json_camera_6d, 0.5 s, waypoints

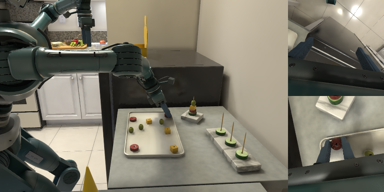R 108 75 966, 49 80 33, 6 35 -94, 28. L -286 -266 1072, 0 94 35, -40 -32 86, 110. Base. Camera 430, 0 -94 -35
{"right": {"position": [0.108, 0.075, 0.966], "rotation": [0.867, -0.483, -0.121, 0.064, 0.348, -0.935], "gripper": 0.028}, "left": {"position": [-0.286, -0.266, 1.072], "rotation": [-0.916, 0.141, -0.375, -0.401, -0.317, 0.860], "gripper": 0.110}, "base": [0.000, 0.000, 0.000]}

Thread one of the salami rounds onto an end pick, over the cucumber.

{"right": {"position": [0.117, 0.032, 0.934], "rotation": [0.867, -0.483, -0.120, 0.064, 0.347, -0.936], "gripper": 0.027}, "left": {"position": [-0.286, -0.266, 1.072], "rotation": [-0.916, 0.141, -0.375, -0.401, -0.317, 0.860], "gripper": 0.110}, "base": [0.000, 0.000, 0.000]}
